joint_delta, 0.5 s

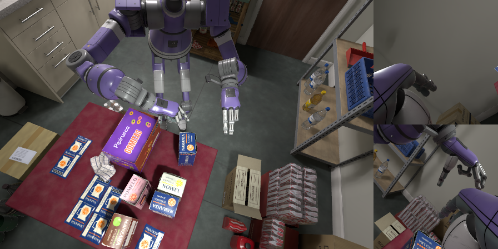R joints 104 41 -64 95 102 -60 -36, 548 -35 239, 13 22 -97, 14 96 23, 70, tips 15 -11 123, 15 104 124, 6 43 74, -10 40 66. L joints 65 28 -20 124 12 -76 19, 606 162 276, 59 6 -80, -79 22 -57, 96, tips 15 12 123, 24 -105 124, 6 -106 125, -10 -40 66. Torso joints 379. Base. Camera 930 -70 877, -49 11 -87, 12 99 7

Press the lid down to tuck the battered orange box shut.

R512553521577518483542502t500499499i500501500m500500500r500500500 L507550543553566455504500t500500500i500499500m500500500r500499499 T499 B500500500
